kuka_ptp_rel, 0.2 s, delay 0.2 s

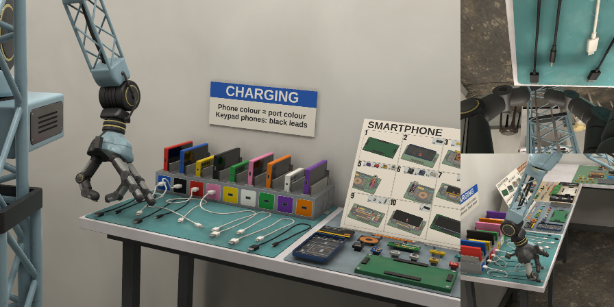R joints -8 58 -19 103 22 47 83, 589 -58 41, -40 4 -92, -28 -96 8, 19, tips 0 -22 158, 30 125 156, 0 20 160, -30 125 157. Torso joints 645. Camera -938 -542 495, 97 10 -20, 12 -99 5

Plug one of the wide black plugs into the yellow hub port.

PTP_REL {A1 0.19, A2 1.14, A3 0.32, A4 -0.50, A5 0.35, A6 -0.65, A7 -0.04}
GRIP(18.5)
